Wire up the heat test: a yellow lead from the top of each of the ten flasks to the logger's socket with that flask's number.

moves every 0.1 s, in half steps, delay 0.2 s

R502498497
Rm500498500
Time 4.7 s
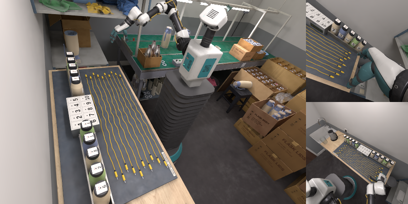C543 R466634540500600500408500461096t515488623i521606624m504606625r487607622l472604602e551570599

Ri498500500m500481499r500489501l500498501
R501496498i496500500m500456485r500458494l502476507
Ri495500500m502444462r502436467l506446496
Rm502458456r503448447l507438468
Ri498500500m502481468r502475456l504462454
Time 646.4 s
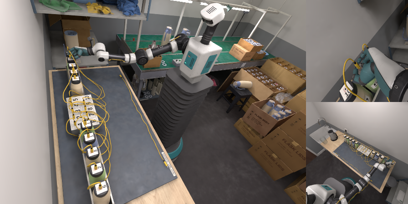C543 R384665504441541430424500565010t517529608i518564608m506543571r490541562l479539558e511653531

Ri500499500r500500502
hold
Rr500499501
Ri500499500r500499501
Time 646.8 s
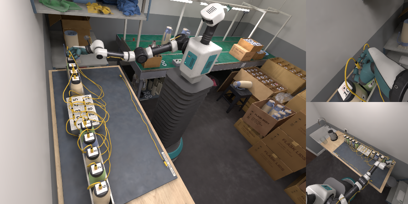C543 R384666503446555436424500565009t517530607i518565608m506543574r490541564l479539559e509648528

Rt500504500i500495500
hold
Rt500504500i501495500
Ri501495500
Ri501495500
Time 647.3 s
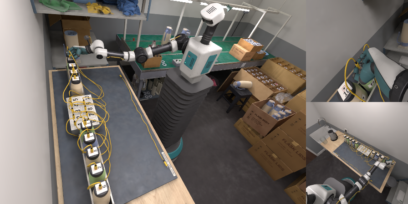C543 R384665504446555436424500565003t518533607i518560608m506543574r490540566l479539559e509648528

Rt500501498i500496498
Rt501512493i502487492m500500498r500500498l500501498
Rt503522486i505480485m500500497r500500497l501500497
Rt503524484i504478483m500500497l501501497
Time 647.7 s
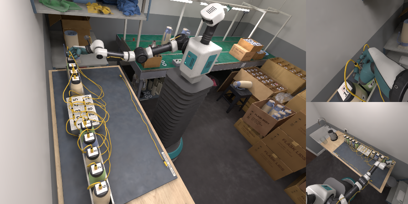C543 R384665504446555436424500565001t517534606i519557608m506543574r490540566l479539559e509648528

Ri502479484m500500497r500500497l501501497
Rt504522486m500500497r500500497
Rt505522486m500500497l500500498
Rt505521487i505479485m500500497r500500497l500500498
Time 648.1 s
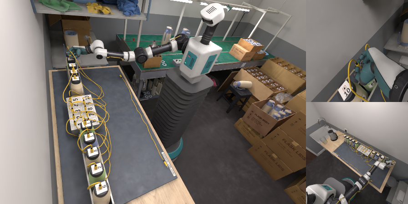C543 R384665503446554436424500565000t516537605i519556607m506543570r490540562l479540556e509648528

Rm500500497l500500498
Rt505522485i505478483m500500497r500501497l500501498
Rt505523485i505477483m500500497l500501498
hold
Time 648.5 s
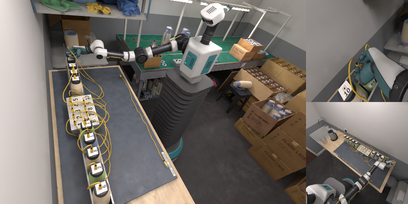C543 R384665503446554436424500565000t516537605i519556608m506543566r491540559l479540553e509648528

R506498501500500498500m500501498r499501499l500501499
R504498501501500496500
R504502501501500496500
R504506501501500496500m500501499r500501499
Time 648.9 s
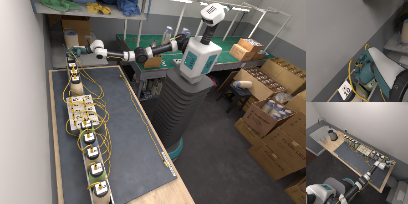C543 R384665503446555436424500565000t516537605i519556608m506544564r490541557l478541552e509648528

R504510501505500497500
R504514499509500498500
R506516499506500501500
R506518501501500506500
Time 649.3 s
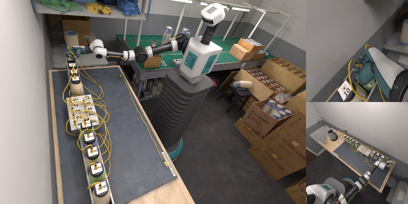C543 R384666503447557437424501565000t516537605i519556608m506545562r490542556l478542551e508646528

R506518503493500505500
R505518505488500498500
R503520505490500488500
R502518502497500483500
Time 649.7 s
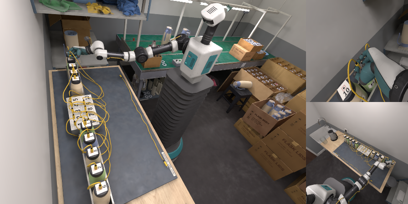C543 R384666503445554437424498565000t517537605i519556608m506545562r490542556l478542551e509647528

R502518498508500487500
R505518497513500494500
R506518499508500501500
R508518501499500504500
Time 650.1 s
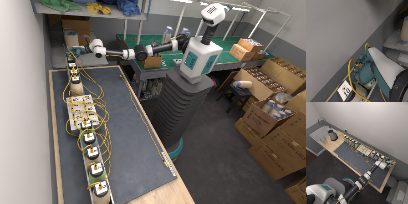C543 R384666503449557436424504565000t517537605i519555608m506545562r490542556l478542551e507643527

hold
hold
hold
hold
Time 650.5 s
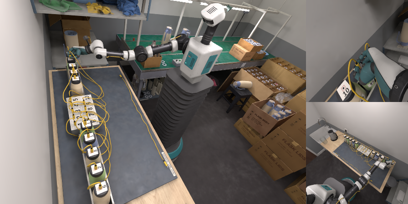C543 R384667503447556437424501565000t517537605i519555608m506545562r490542556l478542551e508645527

hold
R506506501
R506500501
R506496501
R506492501
